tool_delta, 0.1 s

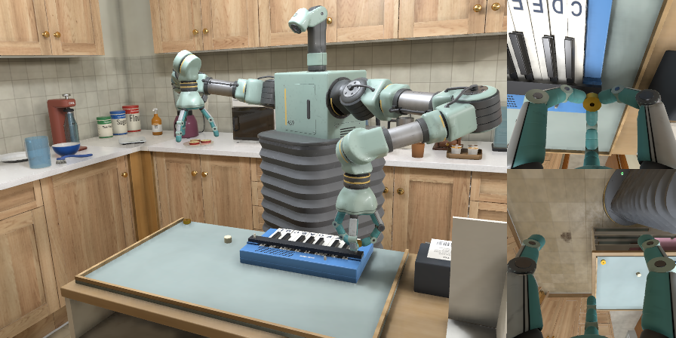R -221 228 1511, 0 100 0, 55 0 -83, 142, tips 0 -82 147, 71 41 147, -71 41 147. L 226 430 969, 0 100 0, 99 0 16, 21, tips 0 19 132, 16 -8 133, -16 -8 132. Base. Camera 505, -1 23 97, 100 4 0

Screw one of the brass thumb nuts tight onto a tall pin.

R500500500500500500500 L500500502500500500485t500496499i496503498m503502498 B500500500
